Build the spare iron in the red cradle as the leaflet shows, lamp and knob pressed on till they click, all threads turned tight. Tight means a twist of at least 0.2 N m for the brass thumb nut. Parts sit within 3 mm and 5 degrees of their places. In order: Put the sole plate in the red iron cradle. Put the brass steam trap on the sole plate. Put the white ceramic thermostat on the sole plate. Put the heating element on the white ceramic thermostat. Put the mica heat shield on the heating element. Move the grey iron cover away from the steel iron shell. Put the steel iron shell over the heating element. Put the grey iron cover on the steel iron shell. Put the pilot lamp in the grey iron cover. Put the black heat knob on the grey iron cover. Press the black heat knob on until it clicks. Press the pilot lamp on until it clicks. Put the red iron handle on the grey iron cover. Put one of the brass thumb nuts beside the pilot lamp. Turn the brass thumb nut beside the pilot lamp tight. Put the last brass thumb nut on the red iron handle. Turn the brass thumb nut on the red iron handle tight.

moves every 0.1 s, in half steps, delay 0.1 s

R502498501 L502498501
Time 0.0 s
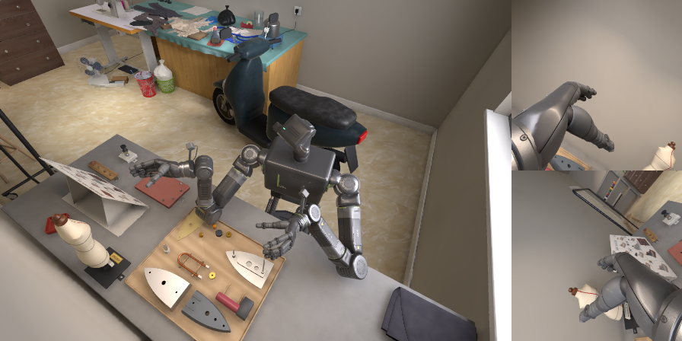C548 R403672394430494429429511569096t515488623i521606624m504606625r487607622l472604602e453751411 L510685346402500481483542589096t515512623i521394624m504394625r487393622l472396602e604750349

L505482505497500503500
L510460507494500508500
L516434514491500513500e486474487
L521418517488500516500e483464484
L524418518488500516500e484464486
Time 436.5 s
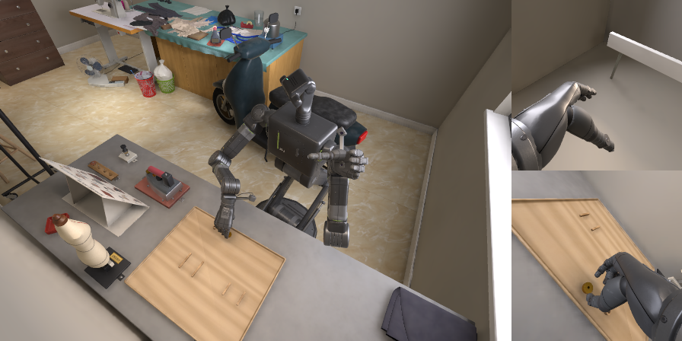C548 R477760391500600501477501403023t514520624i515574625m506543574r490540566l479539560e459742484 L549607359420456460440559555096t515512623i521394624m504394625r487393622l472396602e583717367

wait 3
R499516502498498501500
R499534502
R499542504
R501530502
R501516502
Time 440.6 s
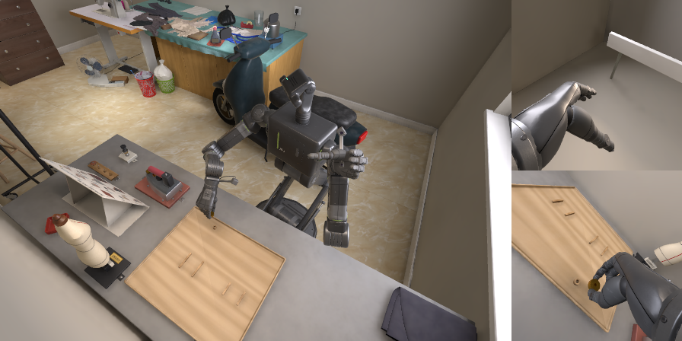C548 R454749409500600500467500406009t515530624i516563625m506545562r490542556l478541551e449738498 L548607359420456460440559555096t515512623i521394624m504394625r487393622l472396602e583717367

R413454568500514500500e468468561
R413454568500514500500
R414454570500514500500
R415456568500514500500
R413454568500514500500
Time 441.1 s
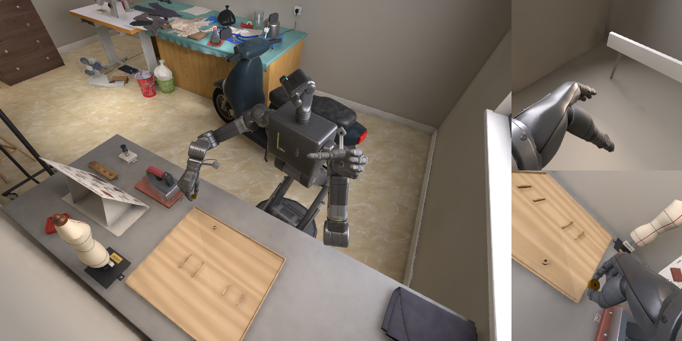C548 R432738425500600500456500410009t516530624i516563625m506545562r490543556l478541551e442731513 L548607359420456460440559555096t515512623i521394624m504394625r487393622l472396602e583717367

R413454568500512500500
R416454570502514499500
R416456570502514499500
R415458568501514502500
R419466565501512502500
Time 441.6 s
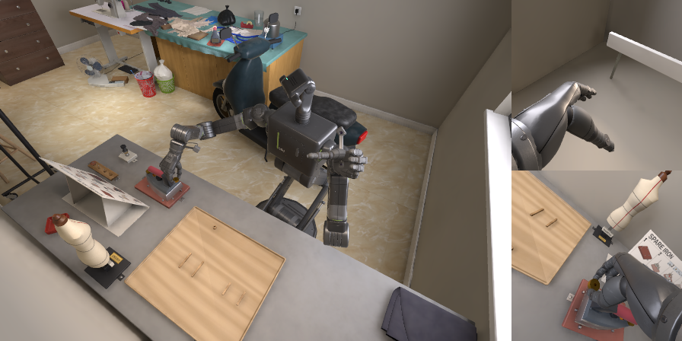C548 R411728442500600500446500416009t516530624i516563625m506545562r490543556l478541551e438723524 L548607359420456460440559555096t515512623i521394624m504394625r487393622l472396602e583718367

R436486552501510502500
R457504537500508500500
R480510518
hold
R502498499
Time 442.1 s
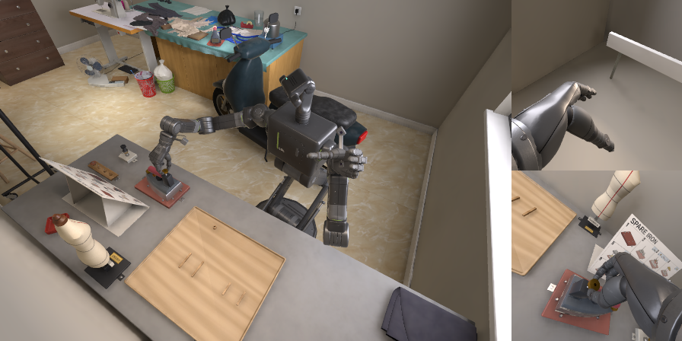C548 R398726451500600500440500420009t516530624i516563625m506545562r490543556l478541551e438720531 L548607360420456460440559555096t515512623i521394624m504394625r487393622l472396602e583718367

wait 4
R504498499
R506498498
hold
hold
hold
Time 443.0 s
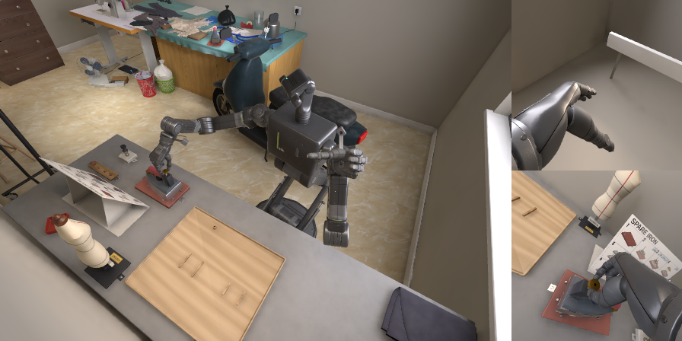C548 R399726451500600500440500420009t516530624i516563625m506545562r490543556l478541551e438720531 L548607359420456460440559555096t515512623i521394624m504394625r487393622l472396602e583717367

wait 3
R501498502501500502500
R501502502501500504500
R501508502502500506500
R501510502
R501510502
R501510502
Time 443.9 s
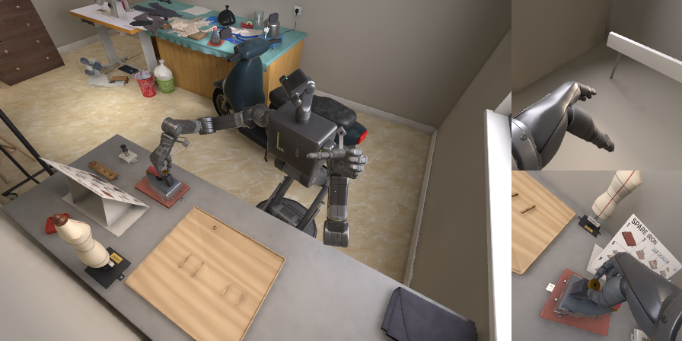C548 R398728451497600501440499420009t516530624i516563625m506545562r490543556l478541551e438721532 L548607359420456460440559555096t515512623i521394624m504394625r487393622l472396602e583718367

R502510501
hold
R502496501
hold
R502498499
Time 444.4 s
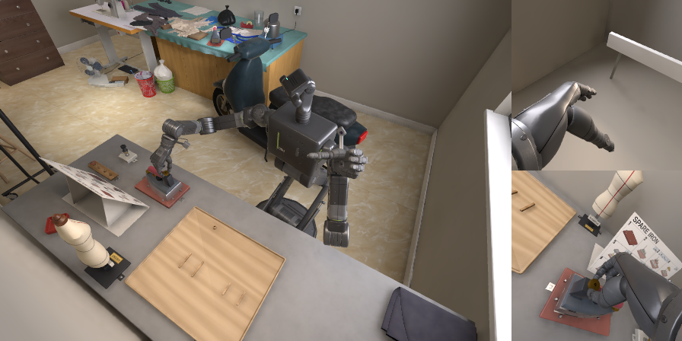C548 R398730451497600501440499420009t516530624i516563625m506545562r490543556l478541551e438721532 L548607359420456460440559555096t515512623i521394624m504394625r487393622l472396602e583718367

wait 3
Rt501515496i502485496
Rt500503499i500497499m500500502r500500501l500500501
Rt500495500i500505500r500499502l500499502
Rt497496500i503504500m500500503r500499503
Rt492498500i508502500m500500503l501499502
Rt487503500i513497500r500500502l501500502
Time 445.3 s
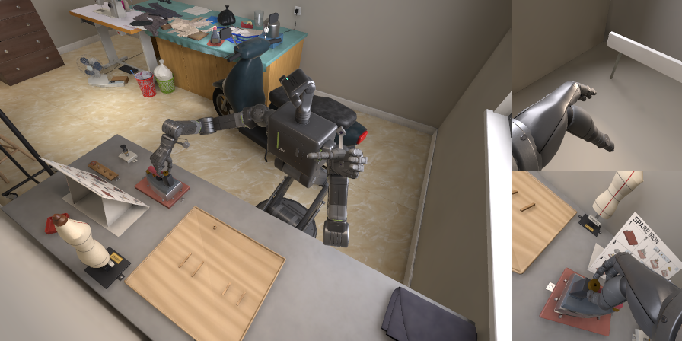C548 R398730451497600501440499420015t515526624i518567625m506545565r490542558l478541553e438721532 L548607359420456460440559555096t515512623i521394624m504394625r487393622l472396602e583718367

Rt486507500i513494500
Rt492508500i507492500m500500501r500500502
Rt502511499i499490498m500500501l500500501
Rt510514498i493486496m500500502
Rt512515497i492485495
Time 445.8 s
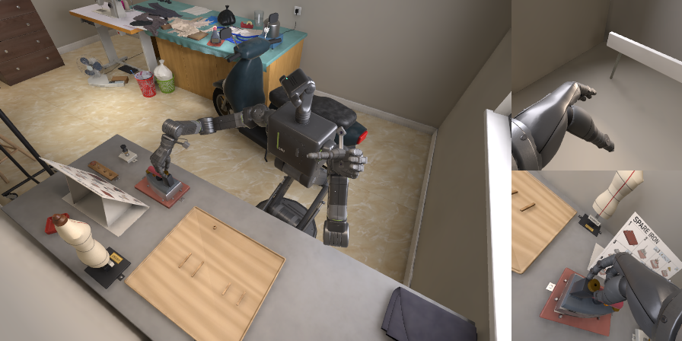C548 R398730451497600501440499420002t502534624i530557625m506545567r490542561l479541555e438721532 L548607360420456460440559555096t515512623i521394624m504394625r487393622l472396602e583718367

Rt513510499i494490497
Rt513510498i494490496
Rt513510497i493490495r500500501l500500501
Rt513512496
Rt513513496i493489495
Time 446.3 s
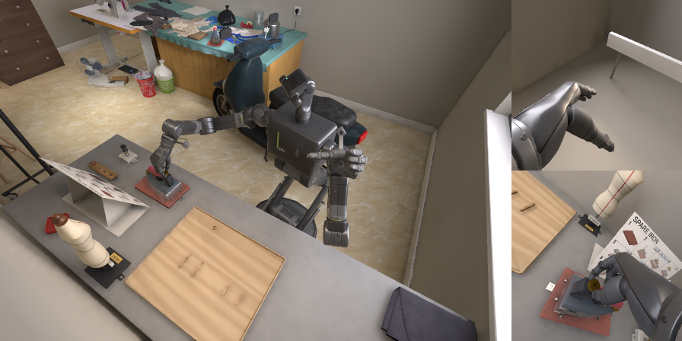C548 R398730451497600501440499420005t506532624i526559625m506545569r490542561l478540555e438721532 L548607359420456460440559555096t515512623i521394624m504394625r487393622l472396602e583718367

Rt513514495l501500500
Rt513516495i495487495
Ri497486494
Ri498485495
Rt504499500i497502500
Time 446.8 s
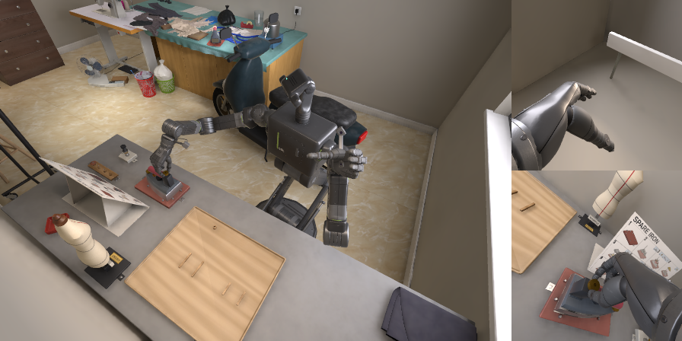C548 R398730451497600501440499420009t514529625i517563625m506545569r490542562l479540556e438721532 L548607359420456460440559555096t515512623i521394624m504394625r487393622l472396602e583718367

Rt503496499i498505500
Rt501496499i500504499
Rt495498499i506502499
Rt488502500i512498500
Rt484506500i514495500
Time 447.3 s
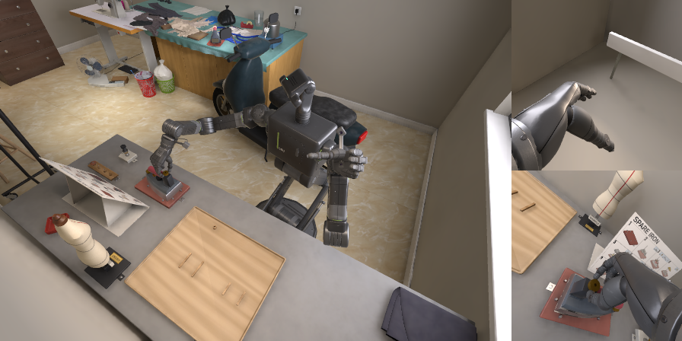C548 R398730451497600501440499420015t515526624i519567625m506545569r490542562l479540556e438721532 L548607359420456460440559555096t515512623i521394624m504394625r487393622l472396602e583718367

Rt488508500i511493500
Rt497510500i503491499
Rt507513499i496487498
Rt512515498i492485496
Rt513510499i493489497
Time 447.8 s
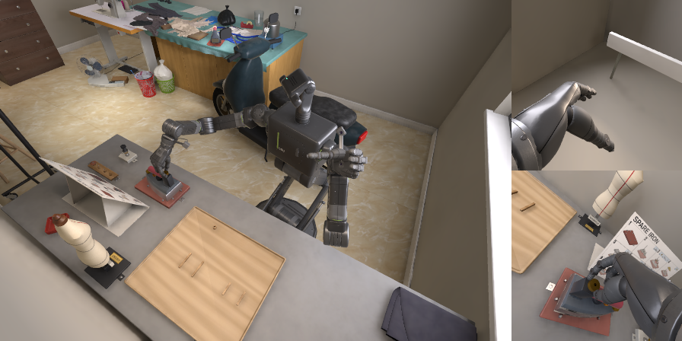C548 R398730451497600501440499420002t503534624i530557625m506545569r490542562l479540556e438721532 L548607360420456460440559555096t515512623i521394624m504394625r487393622l472396602e583718367

Rt512510498i493489496
Rt513511497
Rt513512496i494489494
Rt514513495i494489494
R502498501t514514495i493488494
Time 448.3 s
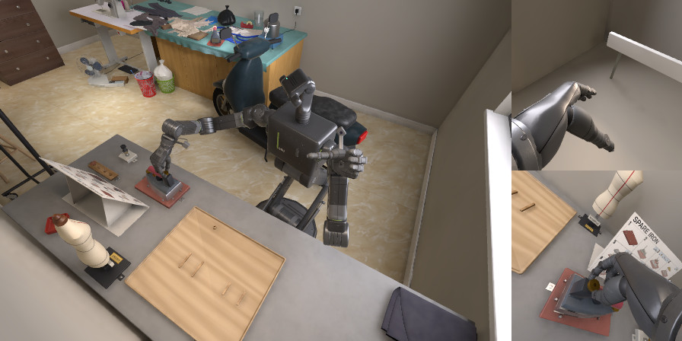C548 R398730451497600501440499420005t506531624i526559625m506545569r490542562l479540556e438721532 L548607359420456460440559555096t515512623i521394624m504394625r487393622l472396602e583718367

Ri494487495
Rt512516495i495486495
hold
Rt505500500i496501500
Rt503497499i498503499
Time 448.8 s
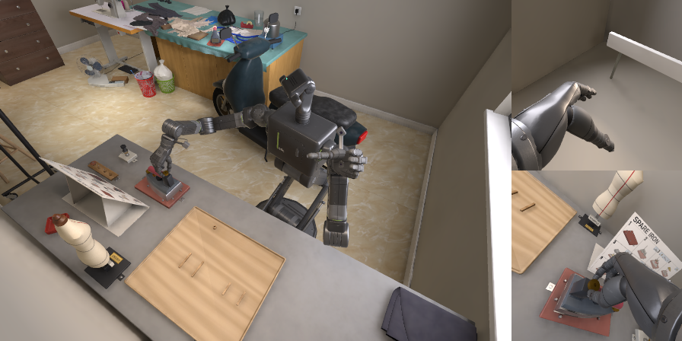C548 R398730451497600501440499420010t516529625i516563626m506545569r490542562l479540556e438721532 L548607359420456460440559555096t515512623i521394624m504394625r487393622l472396602e583718367

Rt501496499i499504499
Rt496498499i503503499m500499501
Rt490500500i510500500
Rt485505500i514496500
Rt486507500i514493500
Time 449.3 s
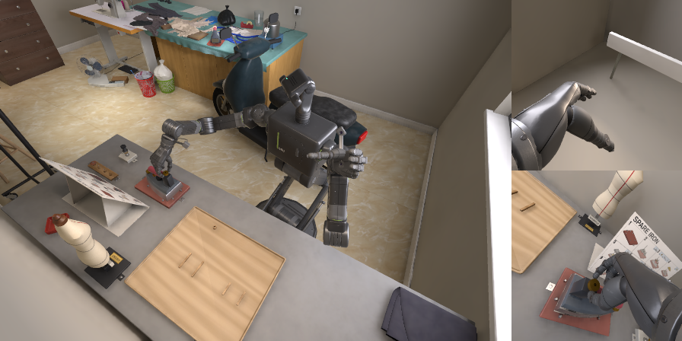C548 R398730451497600501440499420015t511526624i521567625m506544569r490542562l479540556e438721532 L548607360420456460440559555096t515512623i521394624m504394625r487393622l472396602e583717367

Rt493509500i506491500
Rt503512499i498488498
Rt510515498i492485496
Rt514511499
hold
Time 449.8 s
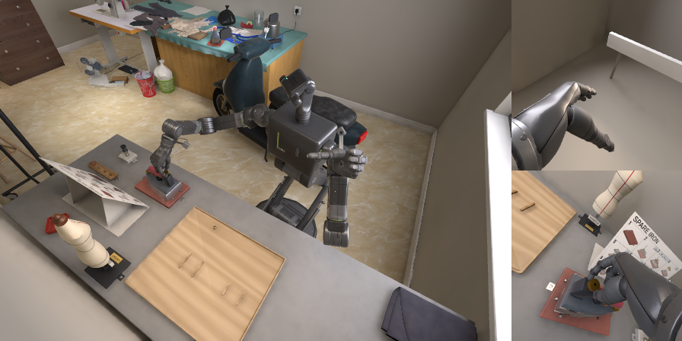C548 R398730451497600501440499420002t503534624i529557625m506544570r490542562l479540556e438721532 L548607360420456460440559555096t515512623i521394624m504394625r487393622l472396602e583718367

Rt513511498i494490496
Rt512512496i493489495
Rt513513496i493489495
Rt513514495i493488495
Ri494487495
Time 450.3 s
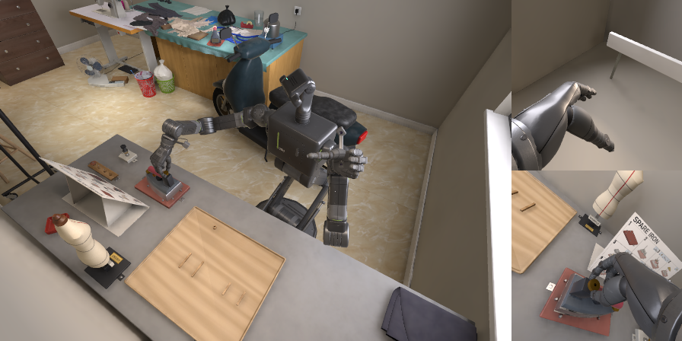C548 R398730451497600501440499420007t509530625i525560626m506544570r490542562l479540556e438721532 L548607359420456460440559555096t515512623i521394624m504394625r487393622l472396602e583718367

Rt511517494i495486494
Ri496486495
Rt503501499i496501500
Rt500498499i498503500
Rt499496499i499505499
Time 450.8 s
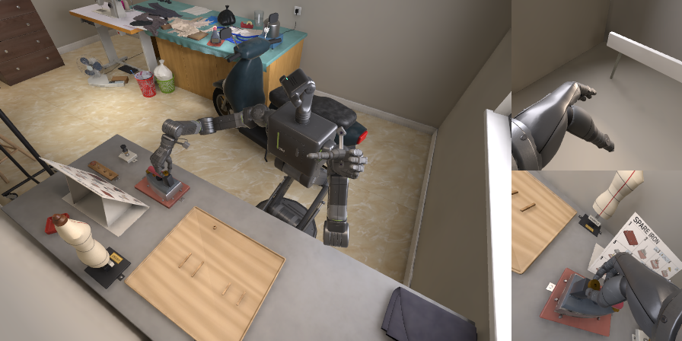C548 R398730451497600501440499420010t519528624i516563626m506544570r490542562l479540556e438721532 L548607359420456460440559555096t515512623i521394624m504394625r487393622l472396602e583718367

Rt496497499i501504499
Rt491499500i507502500
Rt486503500i513498500
Rt485507500i515493500
Rt490508500i510492500
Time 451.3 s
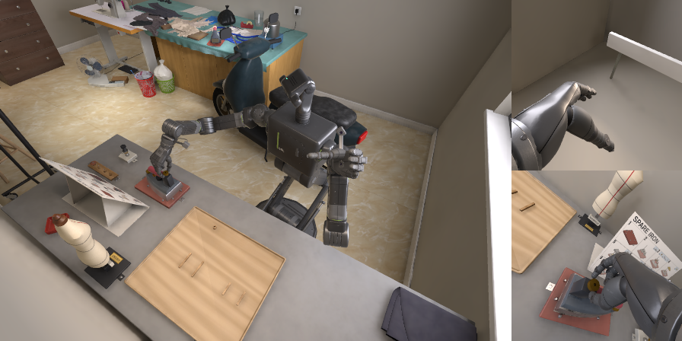C548 R398730451497600501440499420013t508527624i525566625m506544570r490542562l479540556e438721532 L548607359420456460440559555096t515512623i521394624m504394625r487393622l472396602e583717367

Rt499510500i501490499
Rt508513499i494486497
Rt511515497i491485495
Rt513510498i493489496
Rt513510498
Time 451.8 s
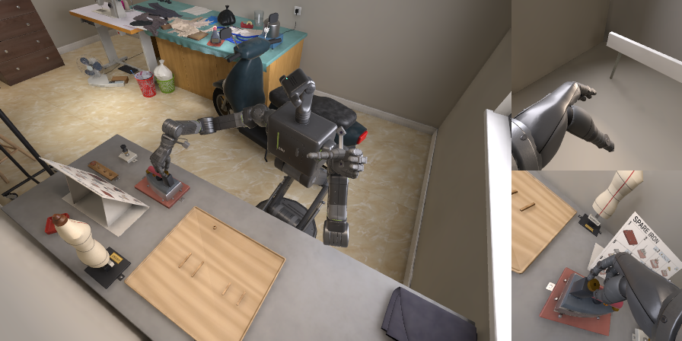C548 R398730451497600501440499420001t503535624i528557625m506544570r490542562l479540556e438721532 L548607360420456460440559555096t515512623i521394624m504394625r487393622l472396602e583718367

Rt514511498i494490496
Rt513512497i494489495
Rt513513496i493489495
Rt513514495
Rt512516494i494486494
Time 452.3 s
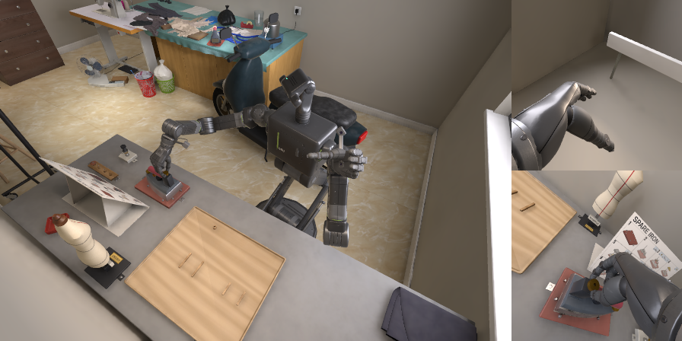C548 R398730451497600501440499420007t509530625i523561626m506544570r490542562l479540556e438721532 L548607359420456460440559555096t515512623i521394624m504394625r487393622l472396602e583718367

hold
Rt509517494
Rt503499500i498502500
Rt502496500i499504500
Rt500496500i500505500
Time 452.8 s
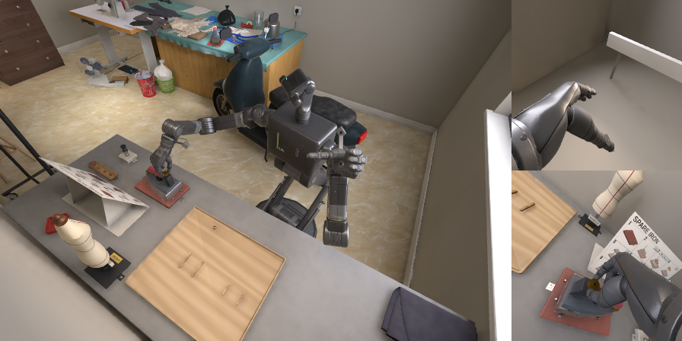C548 R398730451497600501440499420010t517528624i515564626m506544570r490542562l479540556e438721532 L548607360420456460440559555096t515512623i521394624m504394625r487393622l472396602e583718367

Rt495497500i505503500
Rt488501500i511499500
Rt484505500i514495500
Rt486508499i512493499
Rt495509499i504491499
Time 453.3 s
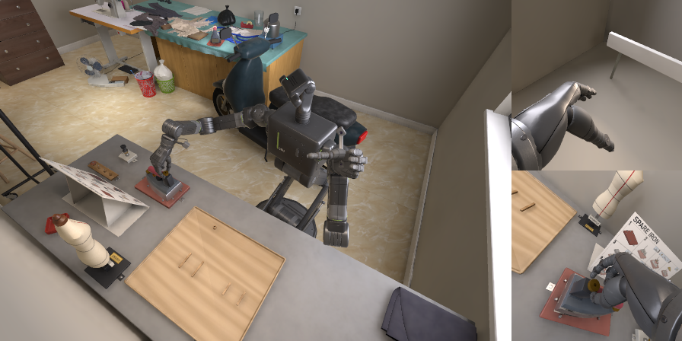C548 R398730451497600501440499420011t505528625i528565626m506544570r490542562l479540556e438721532 L548607359420456460440559555096t515512623i521394624m504394625r487393622l472396602e583718367

Rt505512499i497488498
R502498501t511515498i492485496
Rt514510499
Ri494490496
Rt513510498i494490496
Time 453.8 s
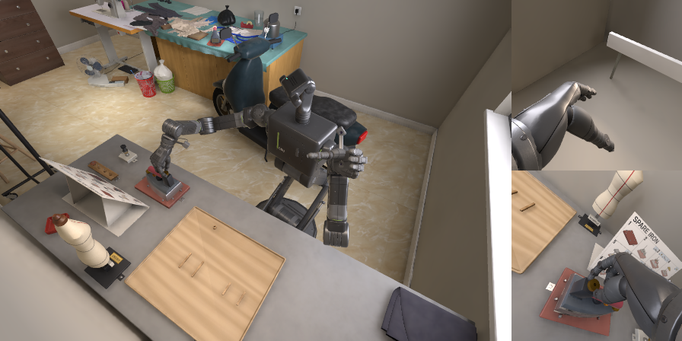C548 R398730451497600501440499420001t503534624i528557625m506544570r490542562l479540556e438721532 L548607360420456460440559555096t515512623i521394624m504394625r487393622l472396602e583718367

Rt513511497i493489495
Rt513512496
Rt514513495i494488494
Rt514515495i495487494
Ri495486495
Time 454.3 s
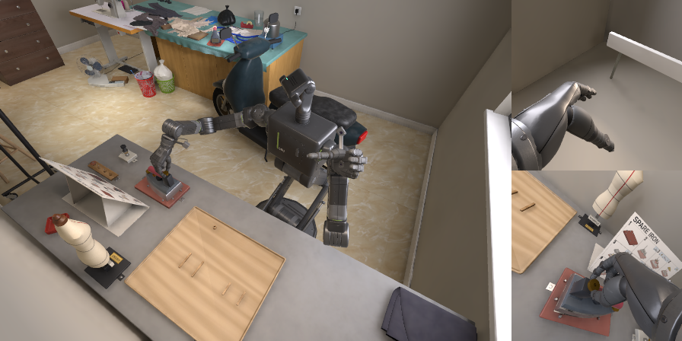C548 R398730451497600501440499420007t509530624i522561626m506544570r490542562l479540556e438721532 L548607359420456460440559555096t515512623i521394624m504394625r487393622l472396602e583718367

Rt511517495
Rt505500500i496500500
Rt504497499i498502499
Rt502496499i498504499
Rt498497499i502503499
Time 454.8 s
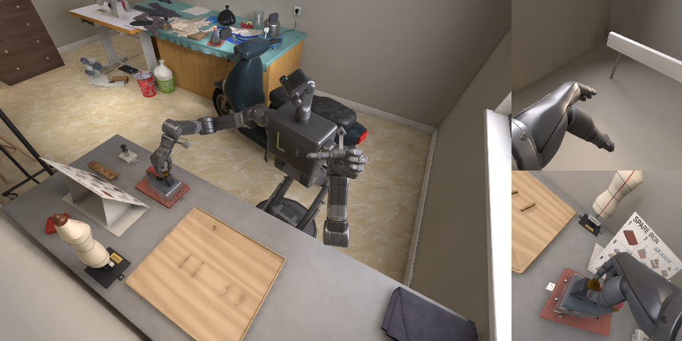C548 R398730451497600501440499420012t517527624i515565625m506544570r490542562l479540556e438721532 L548607359420456460440559555096t515512623i521394624m504394625r487393622l472396602e583718367

Rt491499500i508501500
Rt486504500i514497500
Rt485507500i514493500
Rt491509500i508492500
Rt501511500i500489499
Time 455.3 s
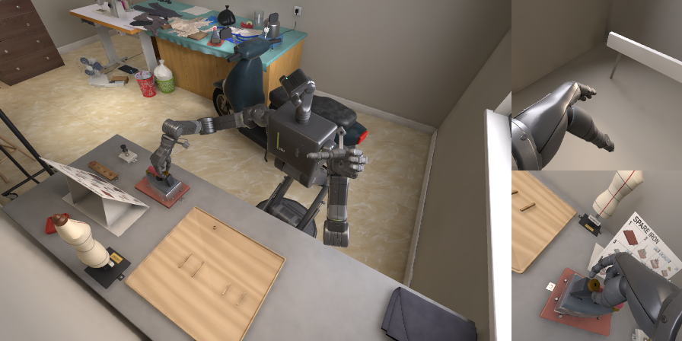C548 R398730451497600501440499420009t502530624i530563625m506544570r490542562l479540556e438721532 L548607359420456460440559555096t515512623i521394624m504394625r487393622l472396602e583717367

Rt509514498i493486496
Rt512515497i492485495
Rt513510498i493489496
Rt513510498
Rt514510497i494489495
